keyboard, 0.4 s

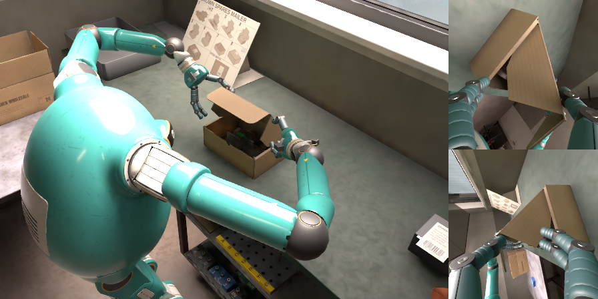R 158 793 1018, -26 35 90, 8 94 -34, 56, tips 0 -37 145, 12 36 147, -12 35 147. L -27 817 1222, 62 65 -44, 75 -65 10, 118, tips 0 68 145, 12 -62 147, -12 -73 144. Base. Camera 982, 0 64 76, 100 0 0

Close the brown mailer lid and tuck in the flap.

R> d55 r5 s51 k10 e10 j7 x1 middle 0 1 0 L> a6 r16 s1 k12 q1 j27 x9 thumb 0 -3 -1 middle 0 8 2
